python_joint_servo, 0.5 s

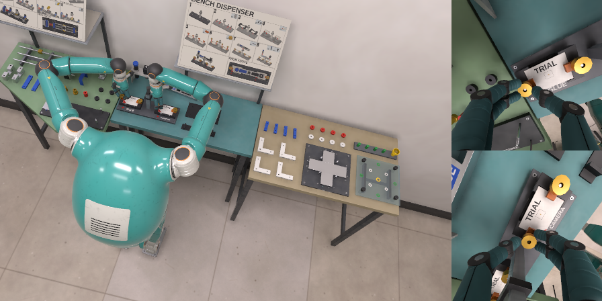R joints 114 38 -71 95 -86 95 52, 470 5 861, -5 -3 -100, -86 -50 6, 21, tips 0 -18 145, 12 20 147, -12 20 147. L joints 107 71 -71 118 -87 90 -48, 464 185 862, 3 4 -100, -49 -87 -5, 16, tips 0 17 145, 12 -16 146, -12 -17 147. Torso joints 372. Base. Camera -600 -367 2462, 49 -1 -87, 21 -97 13
right.servo_j([1.988, 0.659, -1.242, 1.655, -1.504, 1.659, 0.908])
right.gripper.move(0.021)
right.move_thumb(0.000, -0.018, 0.145)
right.move_index(0.012, 0.020, 0.147)
right.move_middle(-0.012, 0.020, 0.147)
left.servo_j([1.866, 1.243, -1.232, 2.051, -1.516, 1.571, -0.842])
left.gripper.move(0.016)
left.move_thumb(0.000, 0.017, 0.145)
left.move_index(0.012, -0.016, 0.146)
left.move_middle(-0.012, -0.017, 0.147)
torso.move(0.372)
base.move(0.000, 0.000, 0.000)

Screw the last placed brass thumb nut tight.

right.servo_j([1.987, 0.652, -1.240, 1.657, -1.516, 1.671, 0.600])
right.gripper.move(0.001)
right.move_thumb(0.000, -0.003, 0.139)
right.move_index(0.012, 0.008, 0.143)
right.move_middle(-0.012, 0.007, 0.143)
left.servo_j([1.851, 1.276, -1.221, 2.088, -1.526, 1.533, -1.537])
left.gripper.move(0.001)
left.move_thumb(0.000, 0.012, 0.143)
left.move_index(0.012, -0.011, 0.144)
left.move_middle(-0.012, -0.010, 0.144)
